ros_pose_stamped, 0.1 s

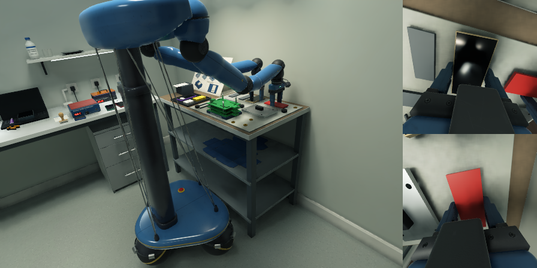R 687 -148 810, 0 0 -100, 100 0 0, 57. L 693 17 809, 0 0 -100, 7 -100 0, 69. Base. Camera -430 -992 1296, 49 76 -44, 81 -58 -10
right_pose: {position: {x: 0.6870, y: -0.1479, z: 0.8097}, orientation: {x: 0.706, y: 0.709, z: 0.003, w: 0.000}}
right_gripper: {position: 0.0569}
left_pose: {position: {x: 0.6932, y: 0.0169, z: 0.8086}, orientation: {x: -0.999, y: -0.033, z: 0.000, w: 0.000}}
left_gripper: {position: 0.0693}
base: {forward: 0.0000, left: 0.0000, turn_left: 0.000}

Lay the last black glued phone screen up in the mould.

right_pose: {position: {x: 0.6870, y: -0.1477, z: 0.8094}, orientation: {x: 0.706, y: 0.709, z: 0.002, w: 0.000}}
right_gripper: {position: 0.0452}
left_pose: {position: {x: 0.6939, y: 0.0178, z: 0.8082}, orientation: {x: -0.999, y: -0.033, z: 0.001, w: 0.000}}
left_gripper: {position: 0.0570}
base: {forward: 0.0000, left: 0.0001, turn_left: 0.000}
